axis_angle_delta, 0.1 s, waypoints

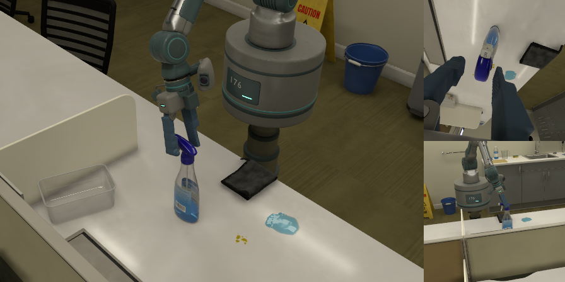R 596 204 236, -1 34 -94, -100 0 1, 56. Camera 1341 937 1022, -60 -54 -60, -69 72 5

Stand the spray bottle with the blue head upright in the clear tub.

position: 0.5 0.1 -3.2; rotation: -0.34 -0.92 -0.20 0.5; gripper: 4.7
